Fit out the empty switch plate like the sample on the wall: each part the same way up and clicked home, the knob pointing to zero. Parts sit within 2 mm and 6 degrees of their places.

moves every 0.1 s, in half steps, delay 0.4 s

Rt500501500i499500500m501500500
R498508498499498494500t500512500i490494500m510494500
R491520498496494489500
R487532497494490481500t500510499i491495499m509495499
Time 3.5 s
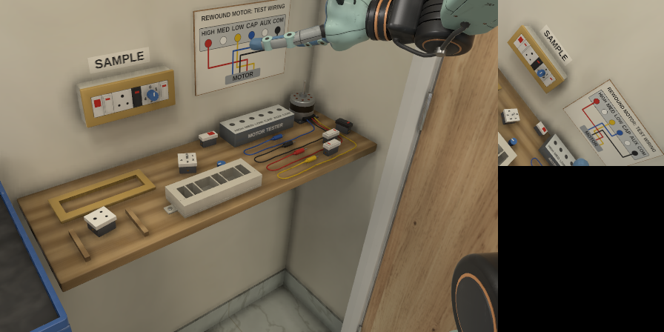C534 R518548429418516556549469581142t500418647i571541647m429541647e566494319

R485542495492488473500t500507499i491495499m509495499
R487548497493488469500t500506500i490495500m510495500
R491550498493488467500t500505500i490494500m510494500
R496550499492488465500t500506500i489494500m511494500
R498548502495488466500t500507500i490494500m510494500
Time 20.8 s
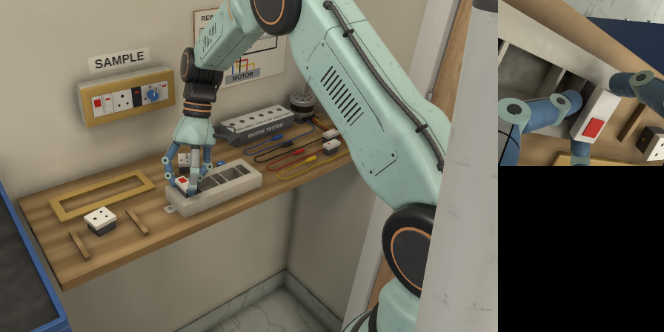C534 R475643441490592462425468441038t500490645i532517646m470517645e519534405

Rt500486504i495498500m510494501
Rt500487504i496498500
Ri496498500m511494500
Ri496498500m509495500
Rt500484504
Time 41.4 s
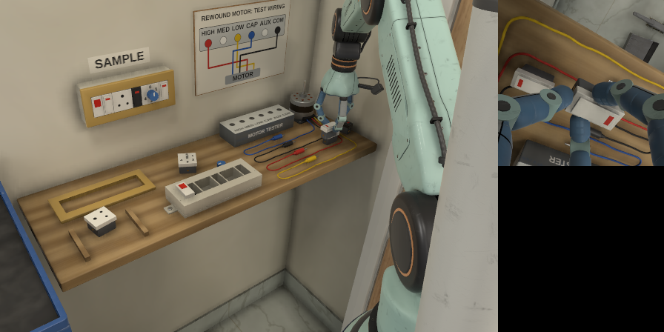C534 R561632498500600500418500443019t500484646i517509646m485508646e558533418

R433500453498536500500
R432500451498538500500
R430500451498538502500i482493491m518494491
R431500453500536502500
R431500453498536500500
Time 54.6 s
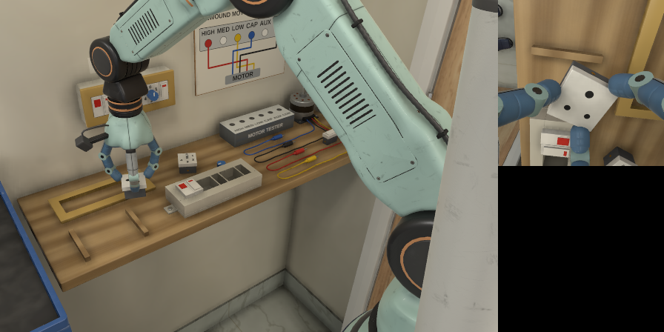C534 R450630427499600500477500597045t500473645i530516646m473515646e510523383

R540500522500538500500t500510497i480493493m520494493
R540498522500538500500
R540500522500538500500
R538500523500538500500
R540500522500538500500
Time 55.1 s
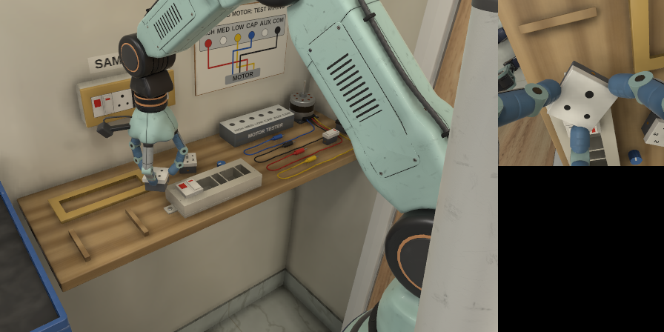C534 R461630434498600501513500599045t500473645i530516646m473515646e515520385

R540500522500536502500
R538500523500538502500
R538500523500538500500
R540502522500538500500
R539508520500536500500
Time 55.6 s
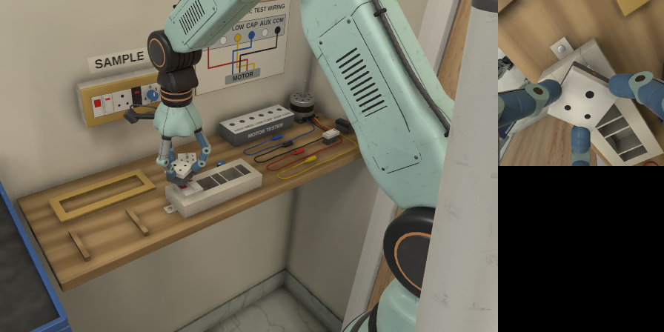C534 R471630440498600501547500588045t500473646i530517646m473515646e520518387

R532518518500530500500
R523524513500524500500
R512516508
R502504502500504500500
R500500500
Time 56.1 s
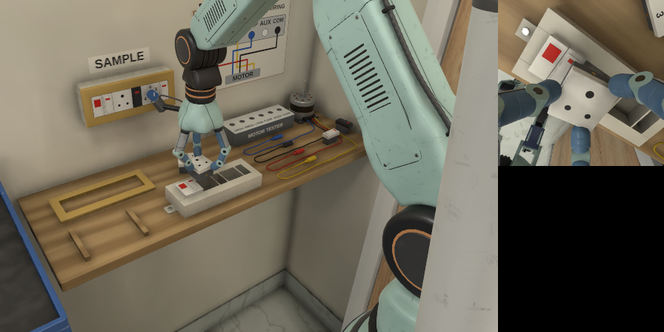C534 R482631446497600501575501567045t500473646i530517646m473515646e525517389

Rt500508497i480494493m520494493
hold
R500502498
R499506496
R500512498
R500518500
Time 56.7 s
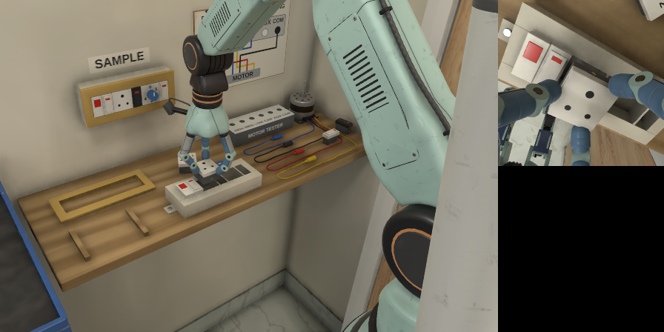C534 R484634447497600501580501560045t500473646i530517646m473515646e525518391

R502516500
R502512498
R500510500
R498508500
R500508500
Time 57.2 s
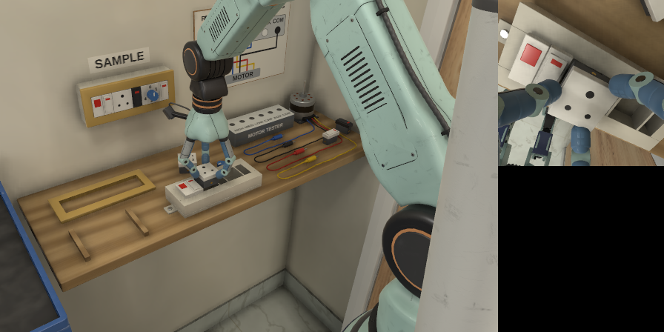C534 R484637447497600501580501560046t500473646i530517646m473515646e524519392

R502508500
hold
hold
hold
Rt500504499i490497497m510497497
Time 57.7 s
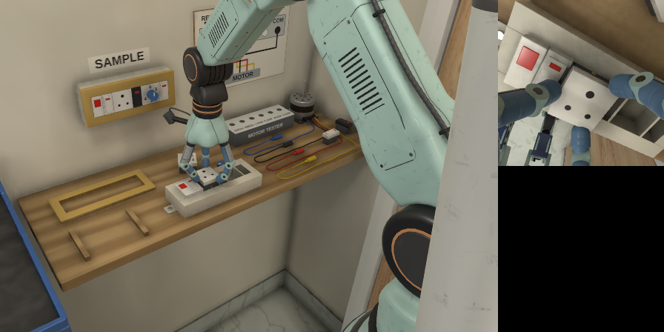C534 R484640447497600501580501560046t500473646i530517646m473515646e523520393

Rt500499500i499500500m501500500
Rt500498500i502501500m498501500
R500500500t500496500i503502500m497502500
Rt500489500i507504500m494504500
Ri506504500m494504500
Ri501501500m496503500
hold
R500496500t500499501
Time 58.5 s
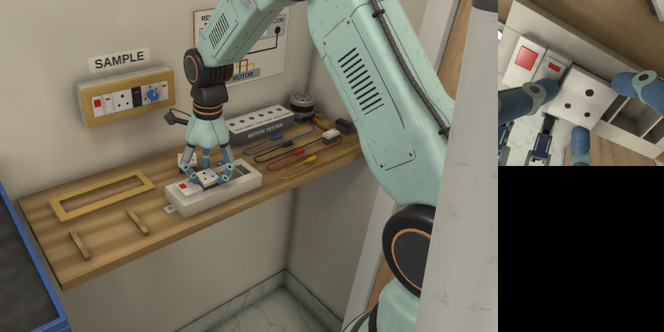C534 R484640447497600501580501560052t500470646i533519647m470517647e523520393

R500490500
R500486500t500511501i490494500m511494500
R500482500t500512500i489494500
R500484500t500513500i489494500m511494500
R500492500500500498500t500513500i489494500m511493500
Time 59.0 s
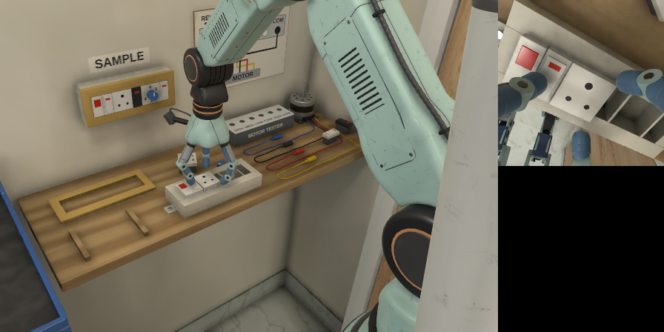C534 R484640447497600501580501560064t500460646i536520647m465520647e523520393

Rt500511500i489494500m510494500
Rt500506500i495497500m505497500
R500500502500500498500t500503499i495497499m504497499
Rt500504498i495497498m505497498
Rt500501500i497498500m502499500
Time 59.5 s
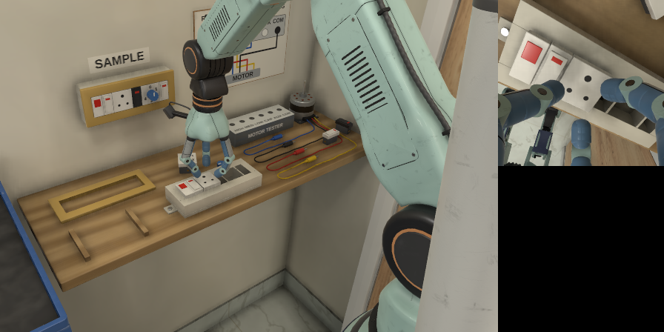C534 R484636447498600501580501560031t500478647i522513647m479512647e524518391

R498502500t500504499i496498498m505497498
R498502500498500498500t500499501i500500501m499500501
R500500502
R500506502m498501501
R500516500m499501500
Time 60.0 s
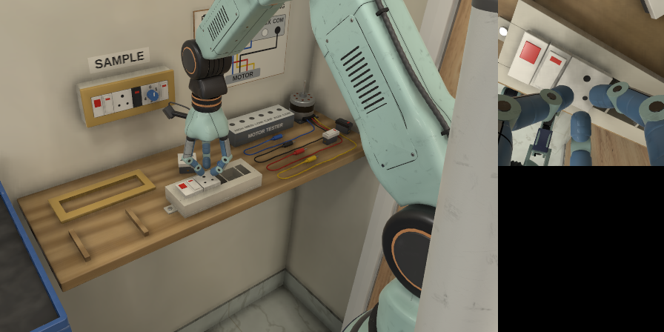C534 R484636447499600501580500560016t500484646i514508646m486508646e524519392

R500522498
R500524500
R500524500
R500522500
R502524500t500499500i501500500
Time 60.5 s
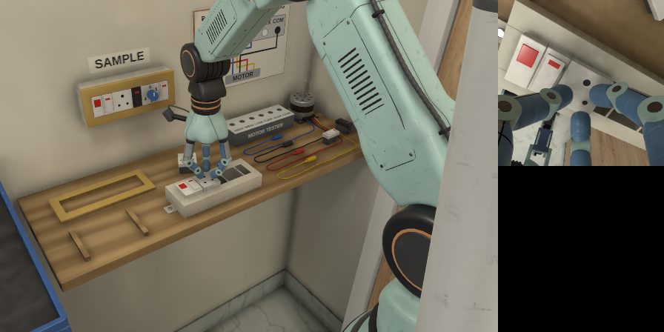C534 R484639447500600500580500560017t500484647i514508647m485508647e523520393

hold
Rm500500501
hold
Rt500504498i494496497m506497497
R502512502t500503499i495497498m505497498
R505492503500498498500t500499500i500500499m500500499
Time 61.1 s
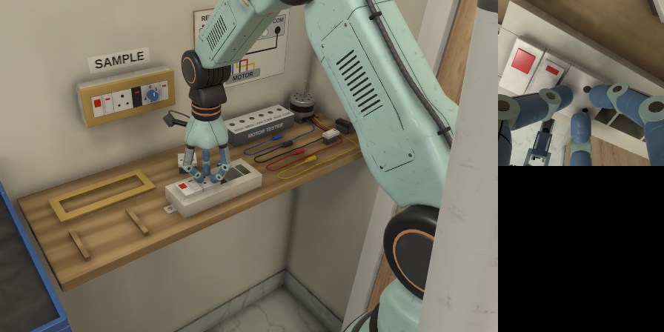C534 R484641447499600500580501560017t500484646i514508646m485508646e522522394

R517468515504492499500t500492502i509505502m492505502
R537450529508482500500t500490502i511506503m490506503
R553456540511474502500t500493501i508505502
R559476547513468501500m496502501
R562492550514466499500
R564496552514466499500
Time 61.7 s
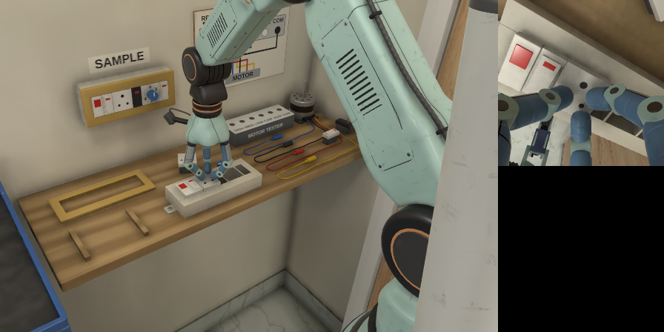C534 R485639449499600501579500562017t500482646i513508645m486508645e524520393

R566496551514466497500
R564496552514468497500
R564496552516466497500
R566496551516466497500
R564496550515468495500
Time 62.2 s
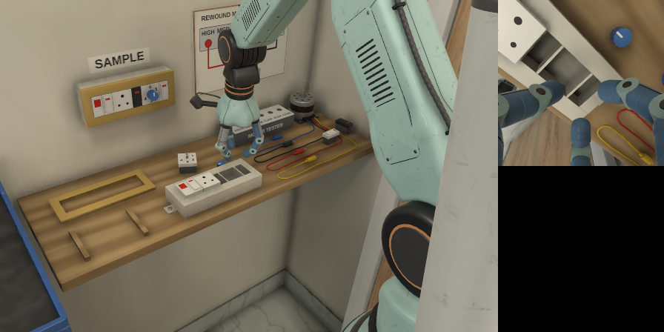C534 R501632462497599512558492581033t500475647i521512647m479512647e533515393

R566498551515468493500
R564500552512468491500
R565500554512468489500
R565500554509468486500
R564500552506468482500
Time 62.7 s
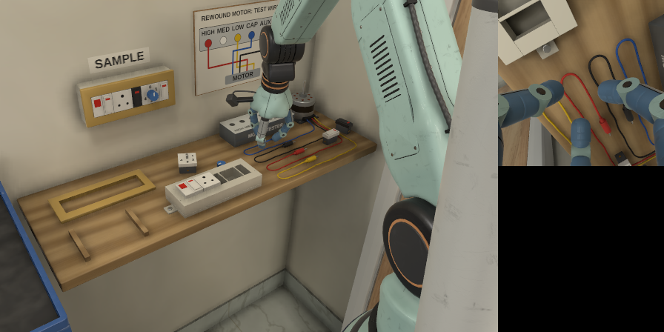C534 R519631476494597524529479593033t500475647i521512647m479512647e540515397

R564502552502468481500
R562504552500470480500
R562504552499472478500
R560504551497472478500
R560504551495472477500
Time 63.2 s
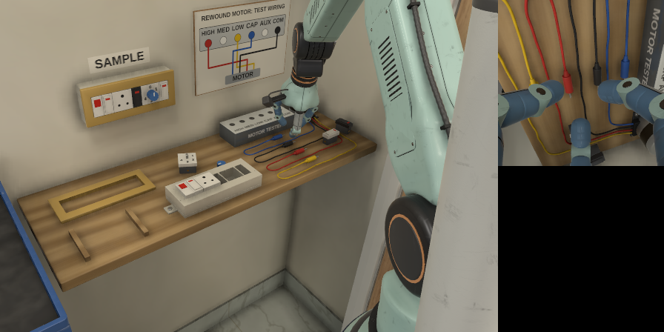C534 R537631491496595531497469595033t500475647i521512647m479512647e547518403

R562504550495472477500
R560504551495472478500
R560504553495472478500
R560504551493472479500
R562504550493472477500
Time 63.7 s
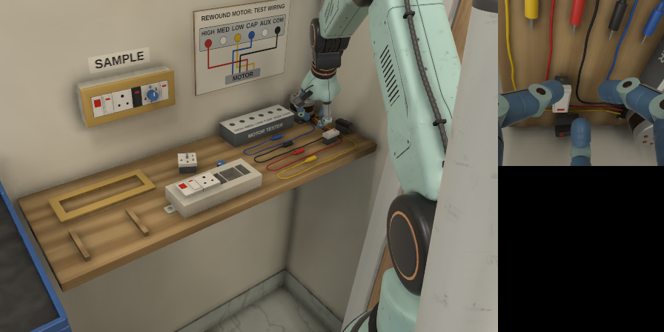C534 R554632505507595529465475590033t500475647i521512647m479512647e552527413

R559510549493474479500
R553518546492474481500
R540526534495482487500
R525534519498490490500
R508528509499496496500
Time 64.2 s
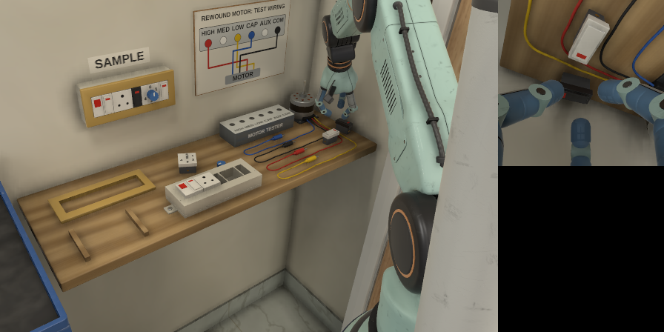C534 R570633519518595527439489578033t500475647i521512647m479512647e557539422

R500514502
R500504500
hold
hold
R498512500t500498500i502501500m499501500
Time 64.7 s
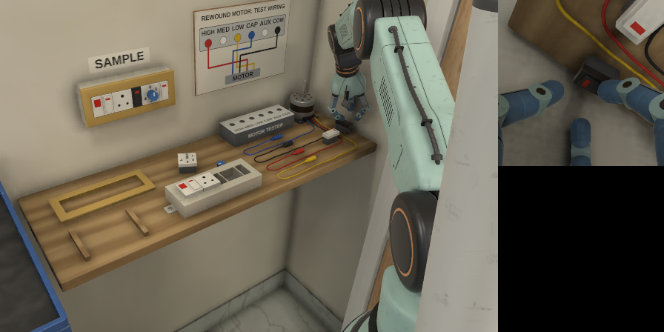C534 R579639527525594525427500569033t500475647i521512647m479512647e561552429

R498522500502500500500
R498528500m499501500
R500528500
R500526502
R502520502
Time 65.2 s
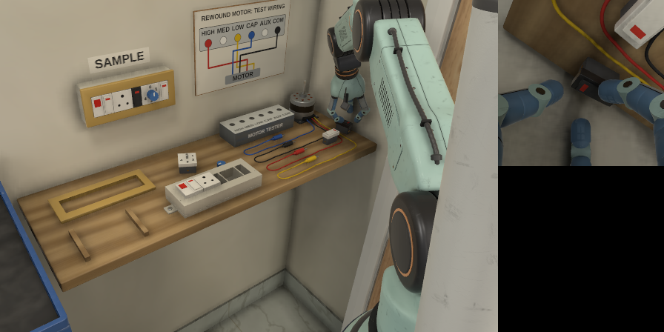C534 R579642527525594526428500569035t500474647i522513647m478513647e561552429

R502512500
R500504500
hold
Rt500505500i496497500m505497500
hold
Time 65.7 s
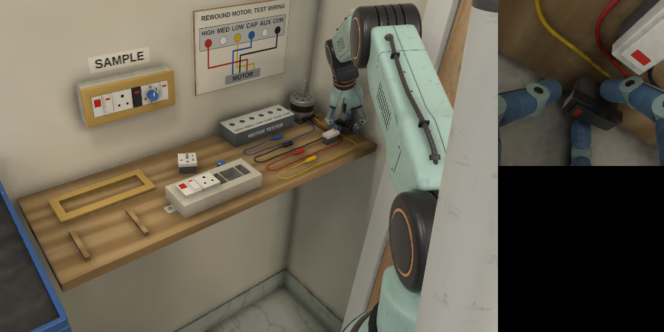C534 R579648527525593526428500569037t500473647i523513647m477513647e561556431

Rt500505500i495497500m505497500
Rt500505500i495498500m505497500
Rt500505500i495498500m505497500
Rt500505500i500500499m501500499
Rt500502499i495498498m505497498
Rt500507496i489494494m512494494
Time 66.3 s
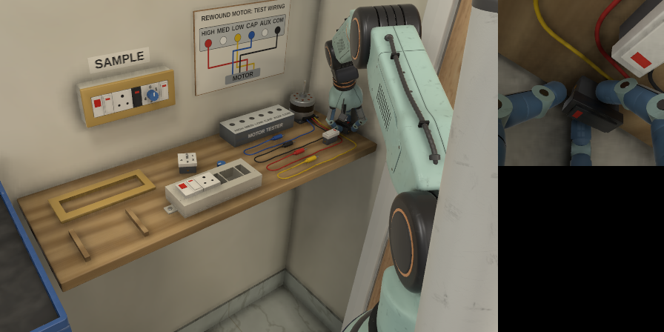C534 R579648527525593526428500569028t500478647i520511647m482511647e561556431

Rt500510494i482490491m517490491
Rt500512494i482490490m517491490
Rt500511495m516492491
hold
hold
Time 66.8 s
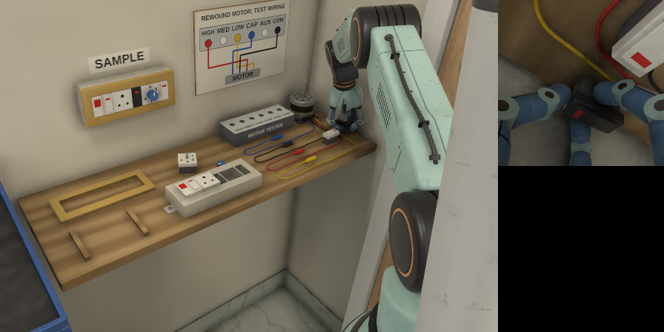C534 R579648527525593526428500569022t500482646i518510647m484509647e561556431

R497476497m516493492
R495452495
R492428491
R489418488500502500500
R485412487500506502500
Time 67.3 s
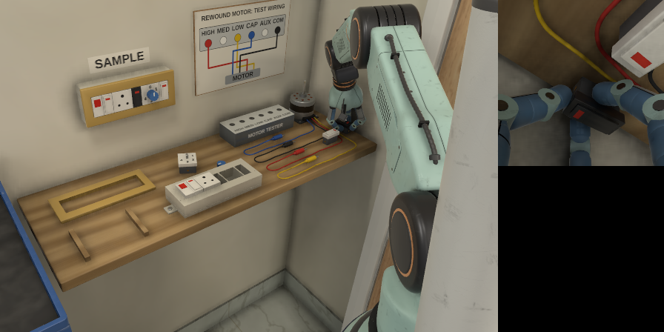C534 R579648527525593526428500569020t500483645i517509646m485508646e561556431

R480416484501510504500
R471436478502520508500
R466460473503530512500
R464480473503534514500
R464490473503536514500
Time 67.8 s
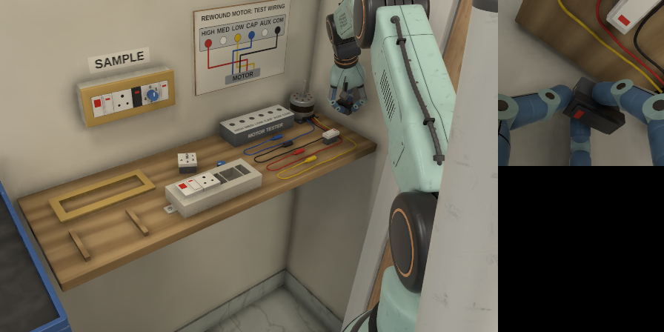C534 R577630525525593527429499570020t500483645i517509646m485508646e559544426

R466498473503538514500
R466500473503536514500i482491490m516494492
R466500473503536514500
R466500475501536512500
R466500475501536512500
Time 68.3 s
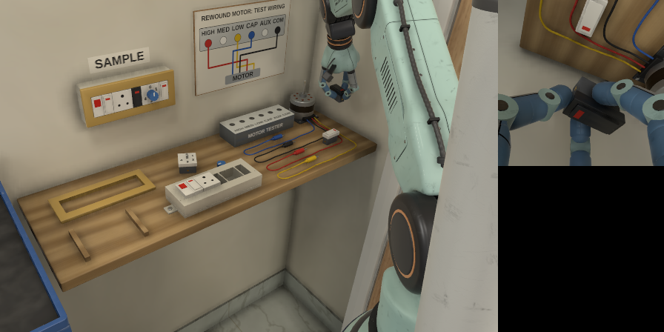C534 R568619518521595523450490586020t500483645i517509646m485508646e556535420

R466500473501536512500
R466498473501536512500
R466500473501536512500
R466500475500536510500
R466500475500536510500
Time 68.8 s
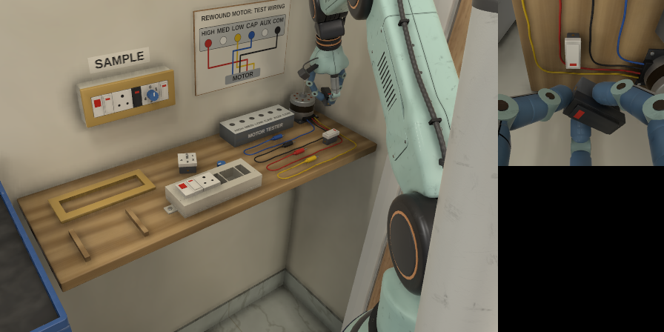C534 R558620510517597519483484597020t500483645i518509646m485508646e552531416

R466500473500536510500
R467500472500536510500
R468498474500536510500
R466500475498538511500i481491490m516495492
R466502473498538509500
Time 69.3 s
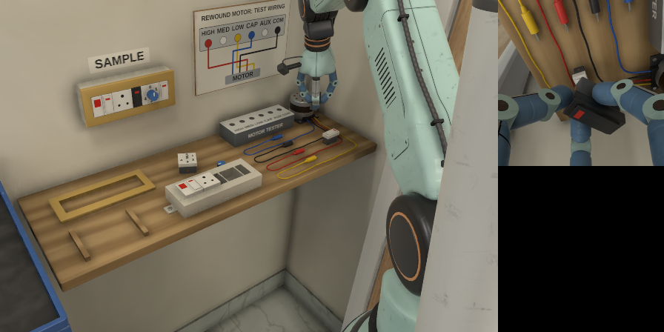C534 R549619503512598514519484597020t500483645i518509646m485508646e549527413

R466500475498536509500
R466498475498536509500
R466500475498536509500
R466500475498536509500
R466500473497536507500
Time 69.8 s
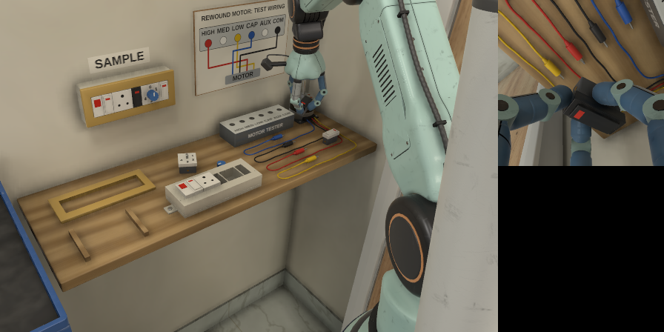C534 R540620495508599510553488584020t500483645i518510646m485509646e546524409

R466498473495536507500
R466500473495538507500
R468500474495538507500
R466500475495538507500
R466500475495536505500
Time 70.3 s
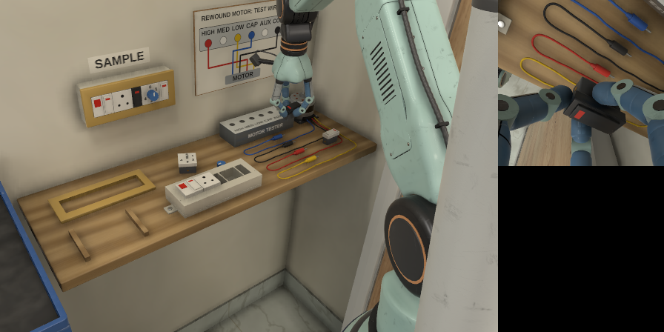C534 R530619488503600506579494562020t500484645i518510646m485509646e544522406

R466500473495536505500
R466500473495538505500
R466500473493538506500
R466500473493538506500
R466500475493536506500
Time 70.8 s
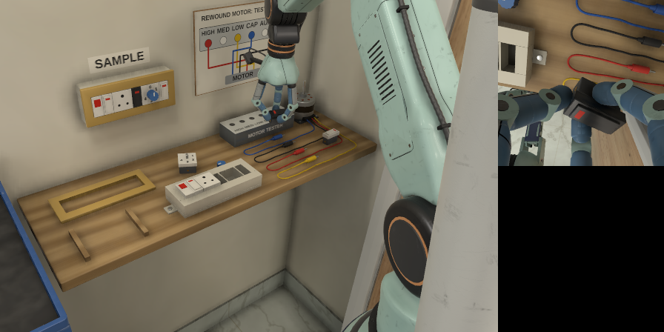C534 R521619480498600502595501531020t500484645i518510646m485509646e541520403

R466500475493536504500t501509496m515495493
R466500473493538504500
R466500475493536504500
R468500474493536504500
R466500475493538504500
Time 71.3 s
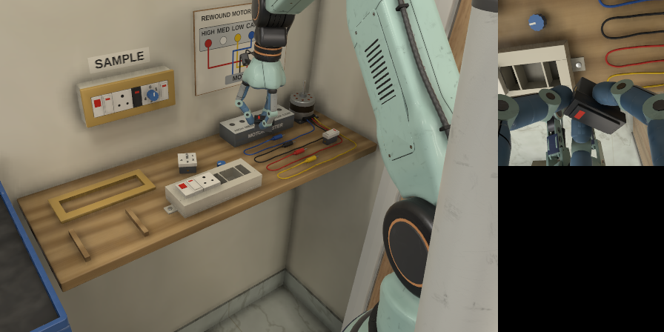C534 R511619473493600497600507495020t500484645i518510646m485509646e539518400

R466500473490538502500
R466500473490536502500t501509496i480492489
R466500475490536502500
R466504475490536502500
R468512474490536502500
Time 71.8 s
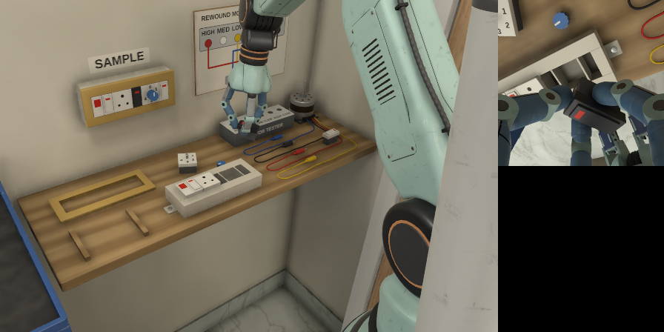C534 R502620465488599494592508461020t500484645i518510646m485509646e536517397

R470526476490532500500
R475538481492528500500
R483546489496518501500
R492550493
R497550497
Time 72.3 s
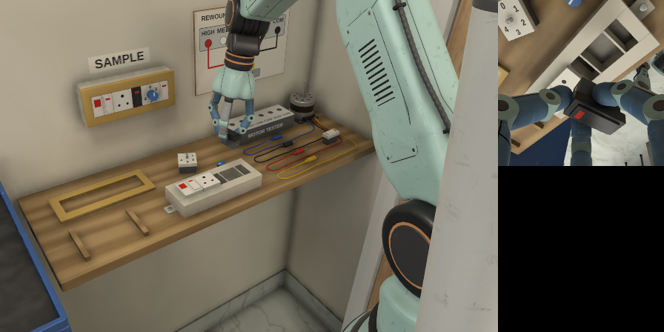C534 R493621458484598489573504432020t500484645i517510646m485509646e534517396

R500542500500500500500
R500526500
hold
hold
hold
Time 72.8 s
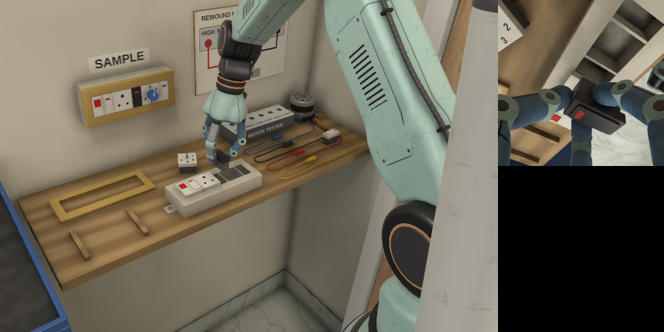C534 R489633455482598488563501422020t500484645i517510646m485509646e530521399

R500502502498502500500
R498508502497504503500
R498514502
R500516500500500500500
R500514500
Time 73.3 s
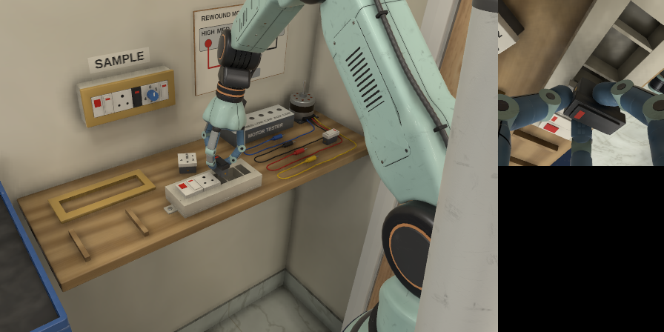C534 R489636455482598487562501422020t500484645i517510646m485509646e530522400

R500512500t501508496
R498510500
R498508500
R500506500
R502506500
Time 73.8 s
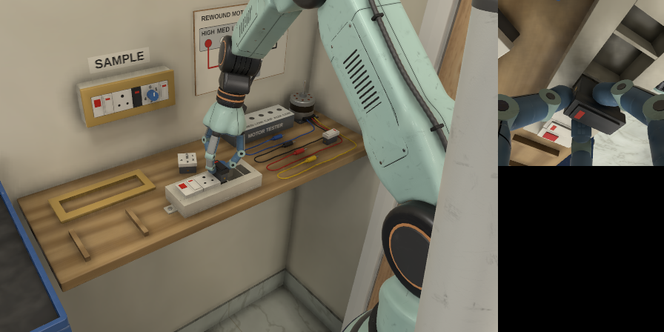C534 R489640455481597486561501421020t500484645i517510646m485509646e529524402

Rt501508497i480491489m515495494
R500502500t501508497
Rt501508497
Rt501508496i480491488
Rt501506497i484493492m512497495
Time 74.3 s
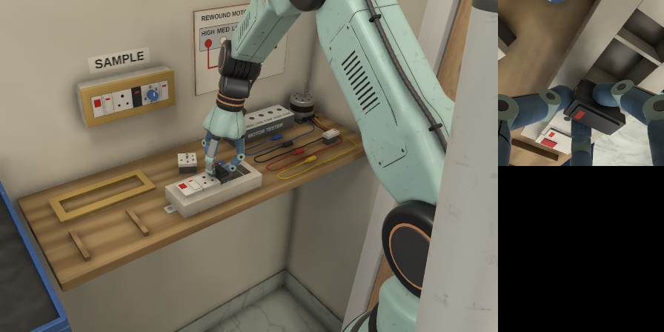C534 R489642455481597486561501421020t500484645i517510646m485509646e529525403

Rt500502499i494498498m504499499
Rt500499500i501501500m499501500
Rt500497500i503502500m497502500
Rt500495500i504502500m496503500
Rt500489501i508505500m490506500
Ri506503500m489506500
Ri503502500m493504500
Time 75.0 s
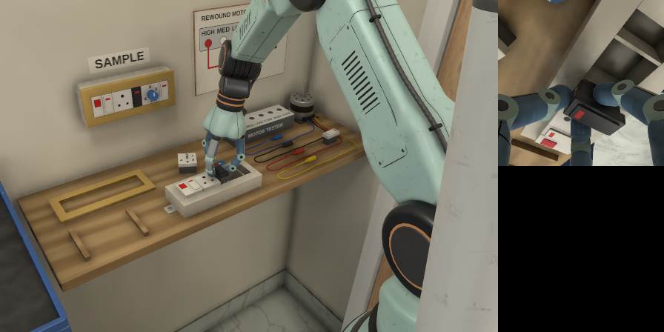C534 R489642455481597486561501421021t500483646i518511647m484509647e529526403

Rm498501500
Rm501499500
R500498500
R500488500
R500476500t500506500i495497500m504498500
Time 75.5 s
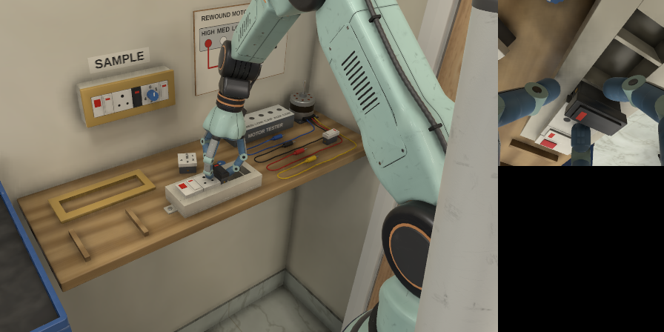C534 R489642455481597486561501421043t500472647i525515647m474515646e529526403

R500466500t500504500i497498500m503499500
R500462500500498500500t500505499i494496498m506497499
R504476499505486497500t500505500i496497500m503498500
R508494498511474494500t500505500i496498500m503498500
R507500496514468491500t500504501i497498501m503498501
R505502495514466489500t500503500i497498500m503498500
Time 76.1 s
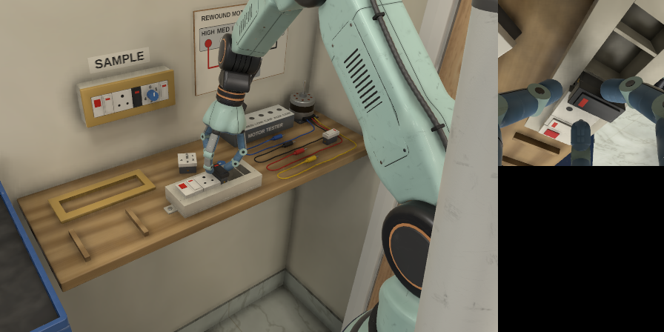C534 R489637455481597486561501421036t500475647i522513647m477513646e530523401

R507502494512464489500m504498500
R507502496512466489500t500505498i494497498m505497498
R507502496510466490500t500501500i499500500m502499500
R507502496510468490500t500499500
R503512497507480492500
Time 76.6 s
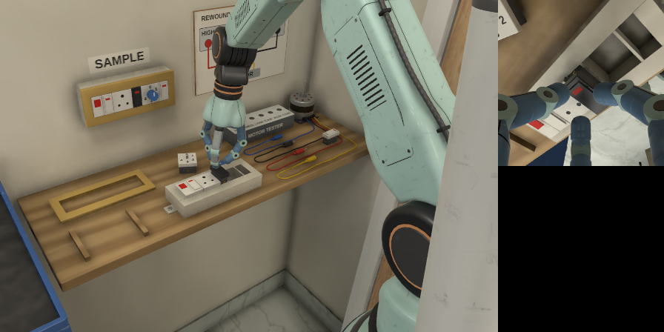C534 R490634454490599493577503437024t500481647i517510647m481511647e529520397

R502522498
R500528500
R500528500
R500528500
R502532500i499499499
